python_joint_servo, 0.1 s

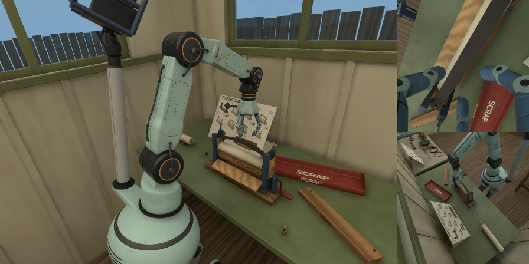R joints 5 6 104 0 66 -3, 389 -36 269, -12 -1 -99, 99 -2 -12, 53, tips 0 -35 147, 30 17 147, -30 17 147. Torso joints 208. Base. Camera -347 -581 740, 57 68 -45, 74 -67 -8
arm.servo_j([0.080, 0.104, 1.821, -0.008, 1.159, -0.060])
arm.gripper.move(0.053)
arm.move_thumb(0.000, -0.035, 0.147)
arm.move_index(0.030, 0.017, 0.147)
arm.move_middle(-0.030, 0.017, 0.147)
torso.move(0.208)
base.move(0.000, 0.000, 0.000)

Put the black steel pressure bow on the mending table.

arm.servo_j([0.053, 0.136, 1.873, 0.000, 1.076, -0.047])
